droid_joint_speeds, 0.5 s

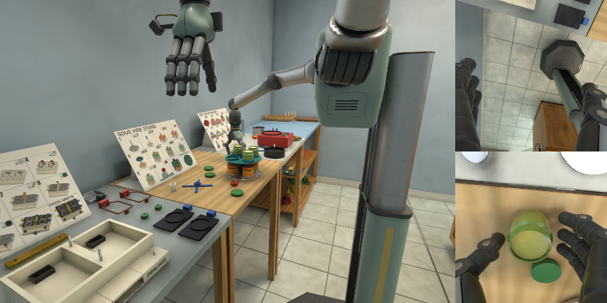R joints 85 48 -123 50 -57 20 -81, 576 -545 36, 1 0 -100, -100 0 -1, 67, tips 0 -43 145, 23 41 147, 0 41 147, -23 41 147. L joints 8 137 6 119 -76 47 -145, 367 422 461, 0 0 -100, 0 -100 0, 126, tips 0 76 145, 23 -74 147, 0 -74 147, -23 -74 147. Torso joints 860. Base. Camera 149 901 466, 30 -91 -27, -95 -31 -2

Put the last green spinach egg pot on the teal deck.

[0.00, 0.00, 0.00, 0.00, 0.00, 0.00, 0.00, 0.61, 0.000, 0.014, 0.000, 0.000, -0.015, 0.000, 0.000, -0.015, 0.000, 0.000, -0.015, 0.000, 0.00, 0.00, 0.00, 0.00, 0.00, 0.00, 0.00, 0.00, 0.000, 0.000, 0.000, 0.000, 0.000, 0.000, 0.000, 0.000, 0.000, 0.000, 0.000, 0.000, 0.000, 0.000, 0.000, 0.000]
